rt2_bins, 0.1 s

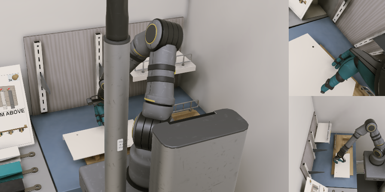R 433 23 875, -26 0 -97, 97 1 -26, 50, tips 13 -16 101, 18 47 106, 3 47 106. Base. Camera -758 430 1775, 77 -37 -53, -41 -91 4

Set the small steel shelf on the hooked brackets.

0 133 128 126 128 134 128 90 128 128 128 128 128 128 128 128 128 128 128 128
